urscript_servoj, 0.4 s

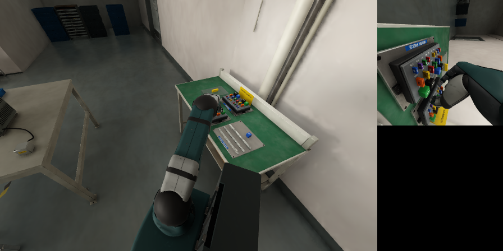R joints 88 61 71 -10 -62, 62 -783 918, -51 -53 -67, 72 -69 0, 20, tips 15 22 125, 15 71 126, 7 43 74. Torso joints 666. Base. Head -68 46. Camera -30 98 1618, 26 -64 -72, -93 -38 0
servoj([1.5392, 1.0621, 1.2471, -0.1681, -1.0735])
rq_move(202)
set_thumb([0.015, 0.022, 0.125])
set_index([0.015, 0.071, 0.126])
set_middle([0.007, 0.043, 0.074])
set_torso([0.666])
set_base([0.000, 0.000, 0.0000])
set_head([-1.1846, 0.8038])

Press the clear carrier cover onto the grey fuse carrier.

servoj([1.5392, 1.0636, 1.2447, -0.1671, -1.0736])
set_middle([0.006, 0.043, 0.074])
set_base([0.018, -0.001, -0.0808])
set_head([-1.1824, 0.8036])
